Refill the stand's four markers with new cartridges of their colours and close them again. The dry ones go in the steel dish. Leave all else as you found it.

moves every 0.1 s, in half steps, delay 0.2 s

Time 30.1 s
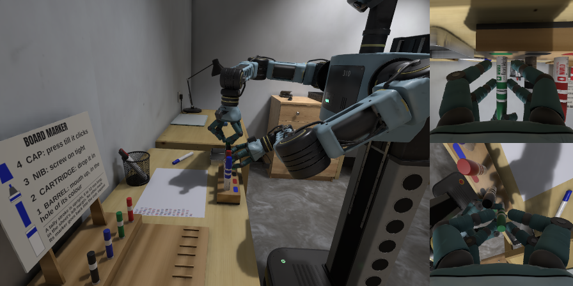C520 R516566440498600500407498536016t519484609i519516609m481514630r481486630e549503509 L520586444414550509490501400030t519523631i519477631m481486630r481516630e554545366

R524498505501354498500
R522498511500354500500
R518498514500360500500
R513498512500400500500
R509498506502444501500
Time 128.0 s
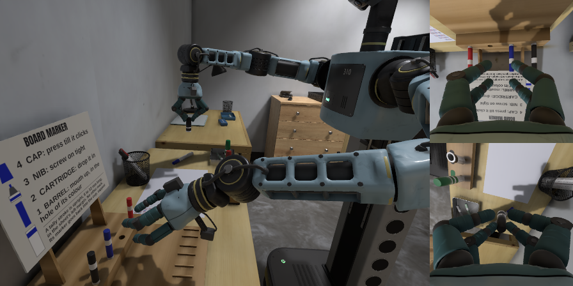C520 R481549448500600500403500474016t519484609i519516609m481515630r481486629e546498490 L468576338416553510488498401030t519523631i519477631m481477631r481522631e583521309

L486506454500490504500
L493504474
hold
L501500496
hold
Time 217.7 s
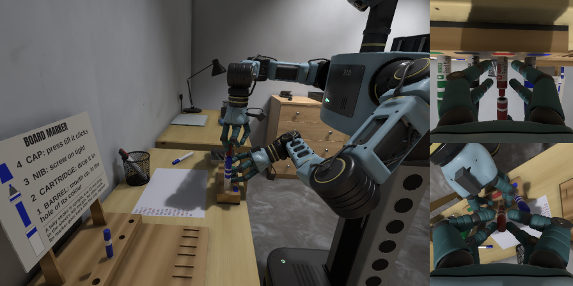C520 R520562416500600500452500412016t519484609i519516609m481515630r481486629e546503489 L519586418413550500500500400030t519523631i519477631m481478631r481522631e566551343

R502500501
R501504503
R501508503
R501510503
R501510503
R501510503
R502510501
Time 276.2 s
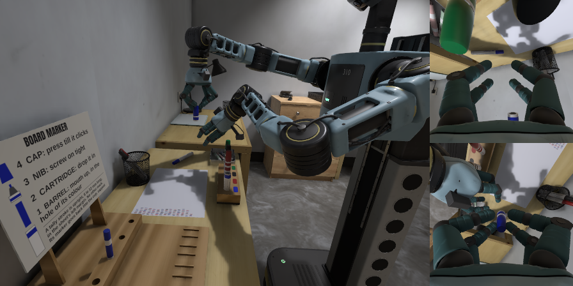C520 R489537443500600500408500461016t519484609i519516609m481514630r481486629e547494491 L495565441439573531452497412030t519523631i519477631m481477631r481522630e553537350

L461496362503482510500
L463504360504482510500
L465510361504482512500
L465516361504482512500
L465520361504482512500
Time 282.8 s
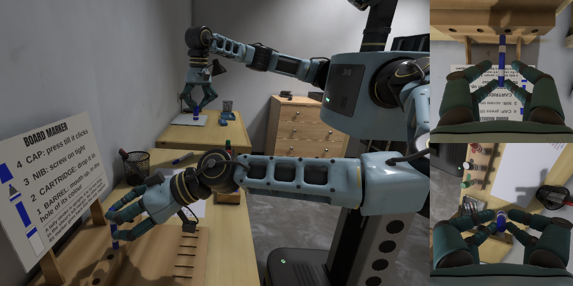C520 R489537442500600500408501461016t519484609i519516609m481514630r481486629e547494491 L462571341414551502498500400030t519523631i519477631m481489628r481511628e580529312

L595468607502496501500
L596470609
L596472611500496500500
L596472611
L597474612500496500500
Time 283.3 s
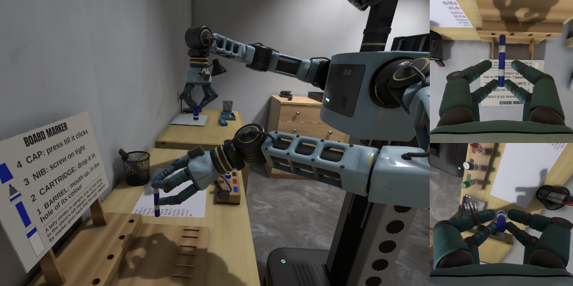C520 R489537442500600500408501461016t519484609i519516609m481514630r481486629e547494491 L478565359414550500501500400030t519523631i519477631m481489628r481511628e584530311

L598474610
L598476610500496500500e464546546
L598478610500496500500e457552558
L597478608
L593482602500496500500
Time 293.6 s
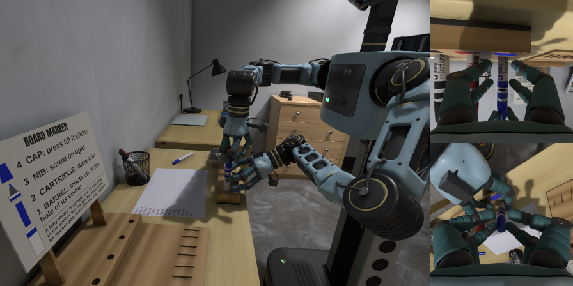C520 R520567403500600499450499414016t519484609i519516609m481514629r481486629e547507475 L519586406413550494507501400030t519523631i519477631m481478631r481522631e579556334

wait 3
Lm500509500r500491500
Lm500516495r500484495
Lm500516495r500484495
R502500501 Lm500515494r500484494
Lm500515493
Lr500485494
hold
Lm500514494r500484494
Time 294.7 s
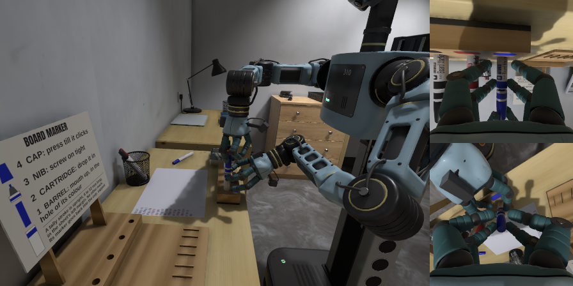C520 R520567403500600499450499414016t519484609i519516609m481514629r481486629e547507476 L519586406414550494507501400030t519523631i519477631m481486629r481517630e579556334

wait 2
R497500497498546499500
R492500493498592499500
R486500488498630499500
R482500491500642500500
R481500494500646500500
R478500500500646500500
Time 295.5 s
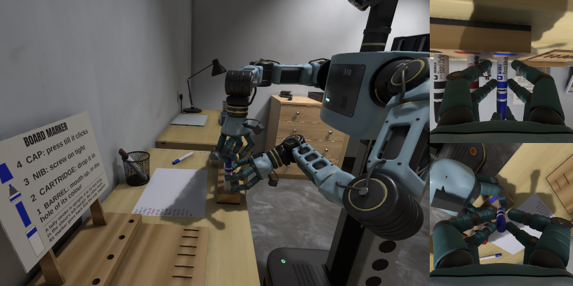C520 R518567402500600498415499447016t519484609i519516609m481514629r481486629e547507473 L519586406414550494507501400030t519523631i519477631m481486629r481517631e579556334

R479500504500646500500
R479500509500646500500
R482500512500646500500
R484500517499646502500
R489500522499646502500
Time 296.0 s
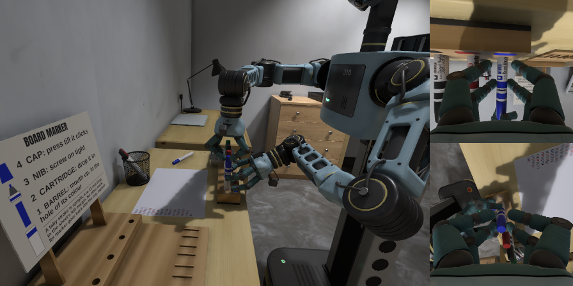C520 R514567402500600500407500537016t519484609i519516609m481514629r481486629e548507471 L519586406414550494507500400030t519523631i519477631m481486629r481516631e579556334

R493500523500646500500
R497500525498646499500
R501500524498646499500
R506500524500646500500
R512500524501646498500
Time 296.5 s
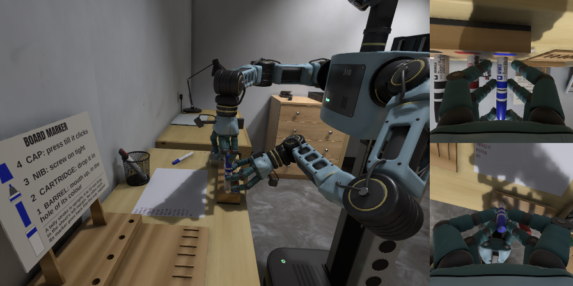C520 R511567406499600500494500600016t519484609i519516609m481514629r481486629e547507474 L519586406414550494507501400030t519523631i519477631m481486629r481516631e579556334

R515500521501646498500
R519500518501646498500
R523500513501646498500
R524500510501646498500
R526500506499646497500
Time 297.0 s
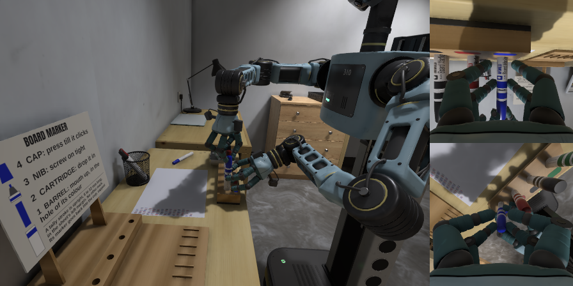C520 R513567409500600500576500565016t519484609i519516609m481514629r481486629e546506478 L519586406414550494507501400030t519523631i519477631m481486629r481516631e579556334

R526500500499646497500
R524500494499646497500
R523500490501646498500
R520500487501646498500
R517500483501646498500
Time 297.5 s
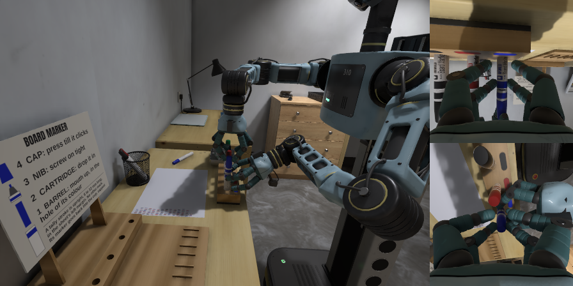C520 R518567410501600500595499468016t519484609i519516609m481514629r481486629e546506481 L519586406414550494507501400030t519523631i519477631m481486629r481517631e579556334

R512500481499646497500
R507500481499638497500
R503500486500600500500
R503500493500556500500
hold
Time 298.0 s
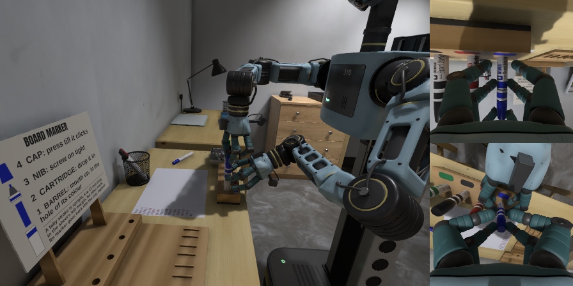C520 R521567406501600499513499401016t519484609i519516609m481514629r481486629e546506478 L519586406414550494507501400030t519523631i519477631m481486629r481517631e579556334

hold
hold
hold
Rm500509499r500491499
Rm500507498r500493498
hold
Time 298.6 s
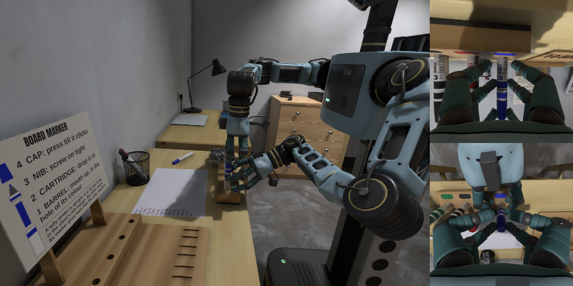C520 R521567405501600499497499400016t519484609i519516609m481514629r481485629e546506478 L519586406414550494507501400030t519523631i519477631m481486629r481517631e579556334

Rm500508500r500492500
Rm500504502r500496502
Rm500502503r500499503
Rm500499503
hold
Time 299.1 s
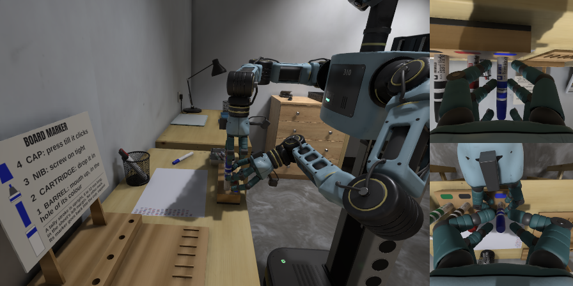C520 R521567405501600499497499400016t519484609i519516609m481524629r481476628e546506478 L519586406414550494507501400030t519523631i519477631m481486629r481517631e579556334

Rr500501501
hold
hold
R501498509500454500500
R500498517499408502500
R497496525501370503500
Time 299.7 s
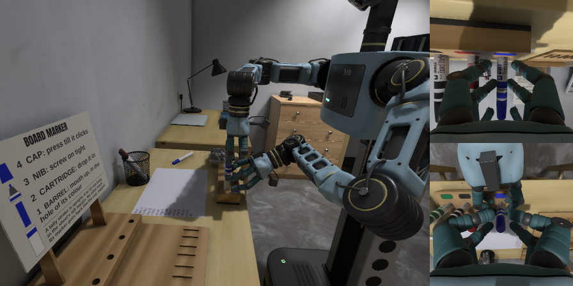C520 R521567405501600499497499400016t519484609i519516609m481523631r481477631e546506478 L519586406414550494507501400030t519523631i519477631m481486629r481517631e579556334

R492496525501358503500
R489496522501356503500
R484496517501354503500
R481498514501354503500
R479498509499354502500
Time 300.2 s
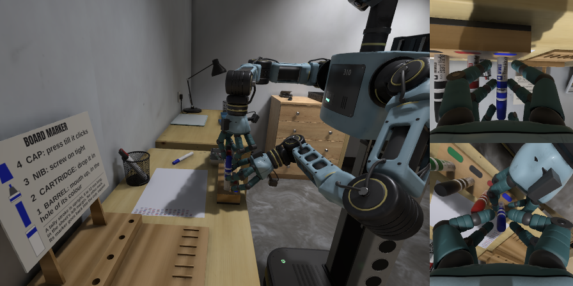C520 R519567409500600500576499436016t519484609i519516609m481523631r481477631e546506481 L519586406414550494507500400030t519523631i519477631m481486629r481517631e579556334

R480498503499354502500
R479498498499354502500
R481498494501354503500
R482500491501354503500
R484500485499354502500
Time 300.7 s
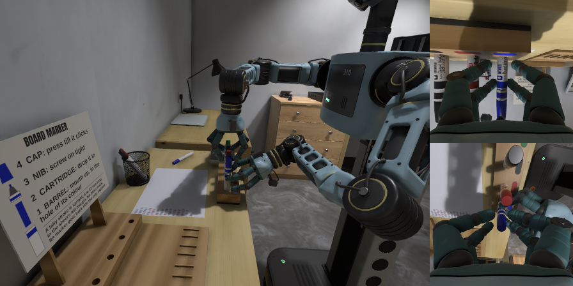C520 R515567410500600499597500523016t519484609i519516609m481523631r481477631e546506481 L519586406414550494507500400030t519523631i519477631m481486629r481517631e579556334

R488500482499354502500
R493498480499354502500
R497498480499354502500
R503498477499354502500
R506498479499354502500
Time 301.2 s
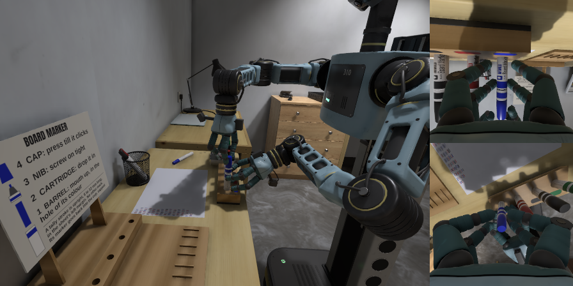C520 R511567407500600500531500595016t519484609i519516609m481523631r481477631e547507475 L519586406414550494507500400030t519523631i519477631m481486629r481517631e579556334

R512498481499354502500
R516498483499354502500
R520498487499354502500
R522498489499354502500
R524498494499354502500
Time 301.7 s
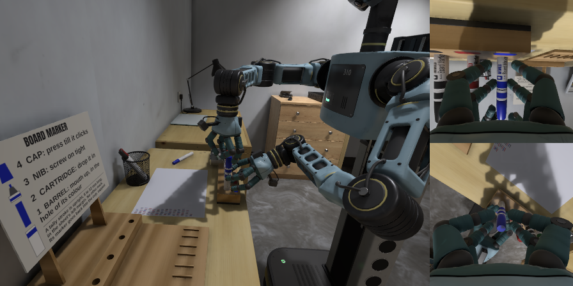C520 R513567402500600500427500568016t519484609i519516609m481523631r481477631e548507471 L519586406414550494507501400030t519523631i519477631m481486629r481517631e579556334

R524500499500354500500
R526500504500354500500
R524500510500354500500
R523498513500354500500
R519498516500362500500
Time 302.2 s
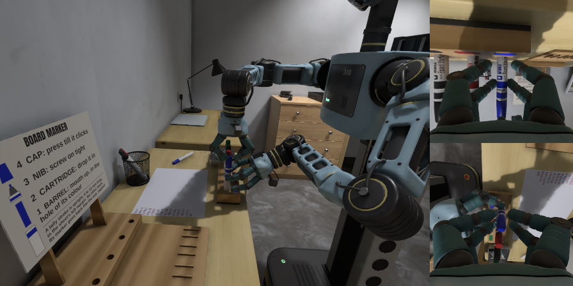C520 R517567401500600500404500471016t519484609i519516609m481523631r481477631e547507473 L519586406414550494507501400030t519523631i519477631m481486629r481517631e579556334

R514498512502400501500
R507498509500444500500
hold
hold
hold
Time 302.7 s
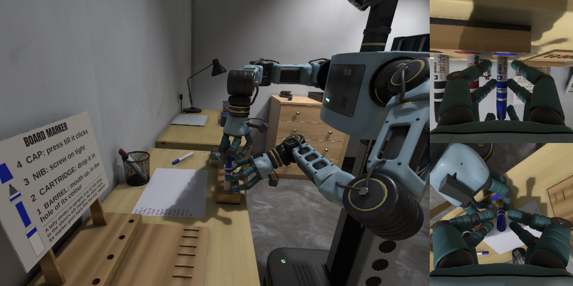C520 R520567403500600500448499415016t519484609i519516609m481523631r481477631e547507475 L519586406414550494507500400030t519523631i519477631m481486629r481517631e579556334

hold
Rm500490499r500509500
Rm500484495r500516495
Rm500484495r500516495
Rm500485494r500515494
Rm500485493r500515493
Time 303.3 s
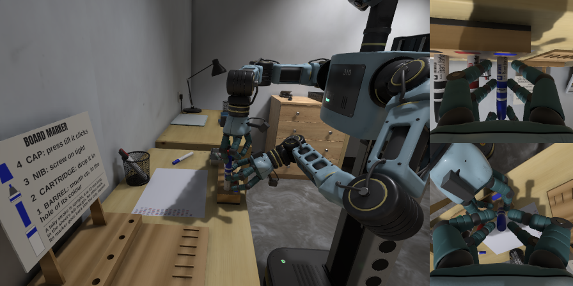C520 R520567404500600499450500414016t519484609i519516609m481515630r481485630e547507476 L519586406413550494507501400030t519523631i519477631m481486629r481516631e579556334

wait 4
R498498495500546500500
R493500491500592500500
R487500488500630500500
R484500491499642502500
R481498494499644502500
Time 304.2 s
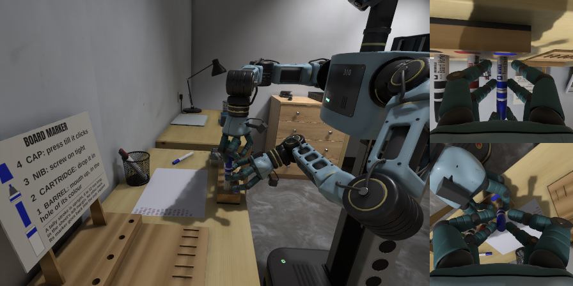C520 R519567403500600500434500425016t519484609i519516609m481514629r481486629e547507474 L519586406413550494507500400030t519523631i519477631m481486629r481517631e579556334

R479498498499646502500
R479498504497646501500
R482498508497646501500
R482498512499646502500
R485498516499646502500
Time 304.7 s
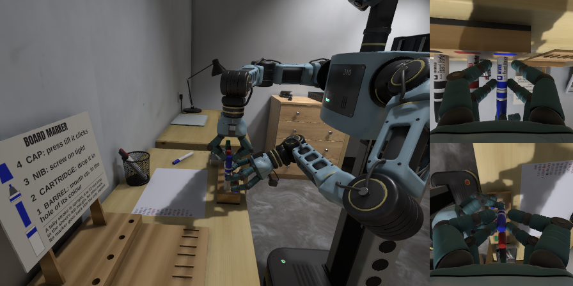C520 R515567401499600500404499527016t519484609i519516609m481514629r481486629e547507471 L519586406413550494507501400030t519523631i519477631m481486629r481517631e579556334

R488498519499646502500
R493498523499646502500
R497498525498646499500
R501498524498646499500
R506500524498646499500
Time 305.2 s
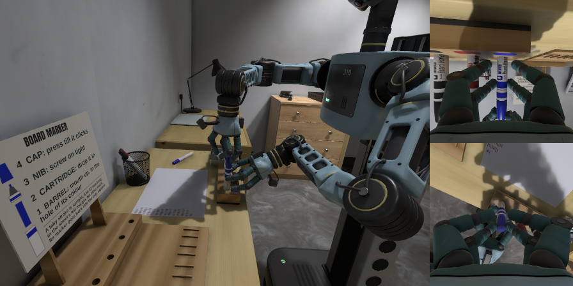C520 R512567405498600501473499596016t519484609i519516609m481514629r481486629e547507473 L519586406413550494507501400030t519523631i519477631m481486629r481517631e579556334

R510498523500646500500
R515498521500646500500
R519498518500646500500
R520498514500646500500
R522500509498646499500
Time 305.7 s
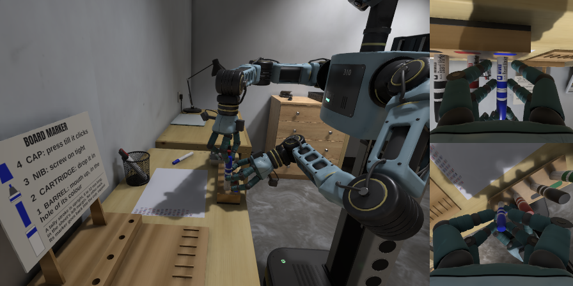C520 R513567409499600501569500572016t519484609i519516609m481514629r481486629e546506478 L519586406413550494507501400030t519523631i519477631m481486629r481517631e579556334

R524500505498646499500
R525500501498646499500
R525498497499646497500
R523498492499646497500
R520498488498646499500e499506491
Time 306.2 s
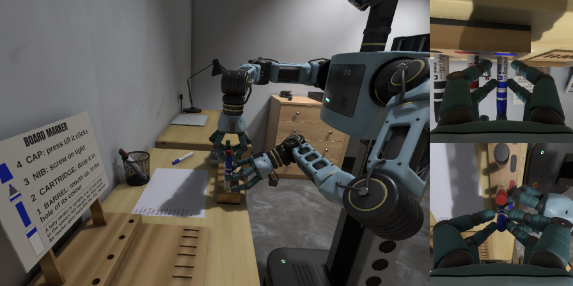C520 R517567410499600501598501478016t519484609i519516609m481514629r481486629e546506481 L519586406413550494507501400030t519523631i519477631m481486629r481517631e579556334

R517498485500646500500e499506487
R514498482500646500500e503506482
R510498480498638499500
R505500487498600499500
R502500494498556499500
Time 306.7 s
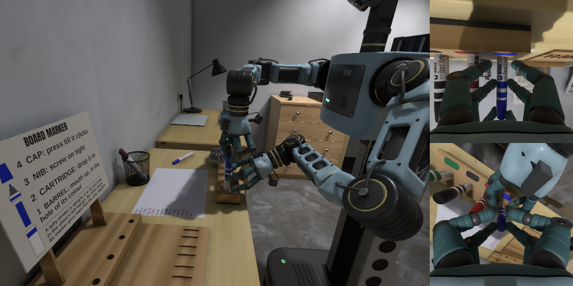C520 R520567407500600501531501405016t519484609i519516609m481514629r481486629e546506478 L519586406413550494507500400030t519523631i519477631m481486629r481517631e579555334

hold
R502498501
hold
hold
Rm500509499r500491499
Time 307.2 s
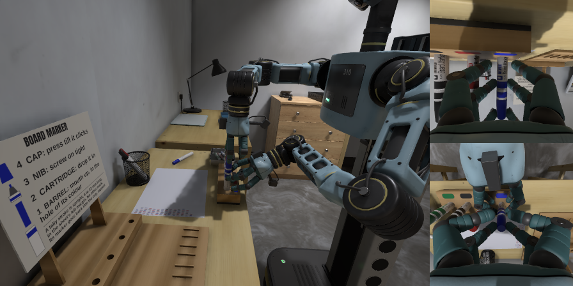C520 R521567406501600500497500400016t519484609i519516609m481514629r481486629e546507478 L519586406413550494507500400030t519523631i519477631m481486629r481517631e579555334

Rm500507498r500493498
hold
Rm500508500r500492500
Rm500504502r500496502
Rm500502503r500499503
Rm500499502
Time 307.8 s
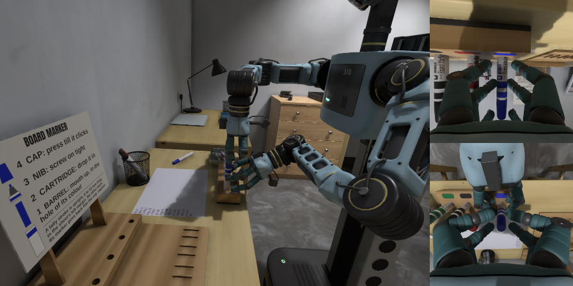C520 R521567406501600500498500400016t519484609i519516609m481523628r481477628e546507478 L519586406414550494507500400030t519523631i519477631m481486629r481517631e579555334

hold
Rm500499501r500501501
hold
hold
R503500510502456501500
R500500517501410503500
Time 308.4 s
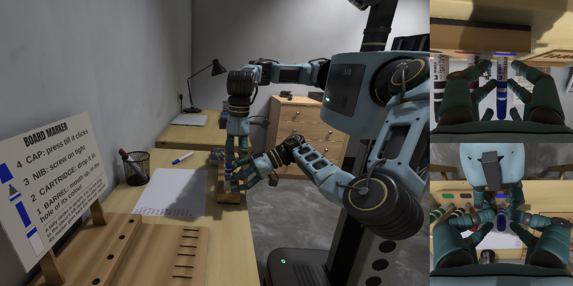C520 R521567406501600500498500400016t519484609i519516609m481523631r481477631e546507478 L519586406414550494507501400030t519523631i519477631m481486629r481517631e579555334

R497500523499372502500
R493498523499360502500
R487498521500356500500
R485498516502356501500
R482500512502356501500
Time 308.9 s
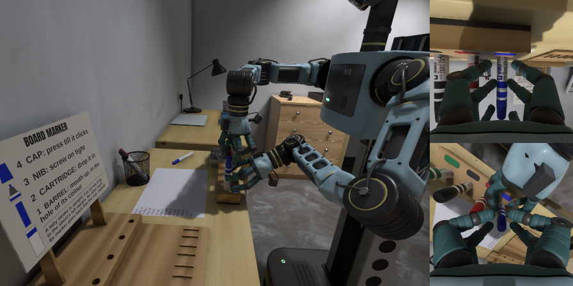C520 R519567409500600500569500428016t519484609i519516609m481523631r481477631e546506481 L519586406414550494507500400030t519523631i519477631m481486629r481517631e579555334

R482500508500356500500
R479500504500356500500
R480498501499362502500
R486498499499400502500
hold
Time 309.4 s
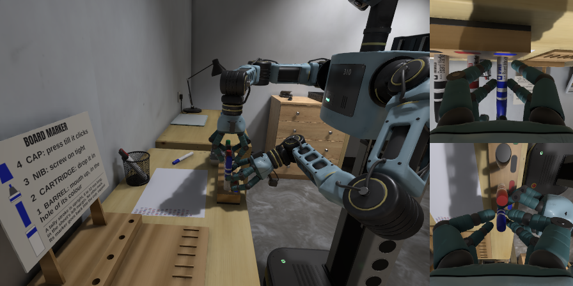C520 R516567411500600500599499511016t519484609i519516609m481523631r481477631e546507481 L519586406414550494507500400030t519523631i519477631m481486629r481517631e579555334

hold
hold
hold
hold
Rm500491501r500510500
Rm500484495r500516495
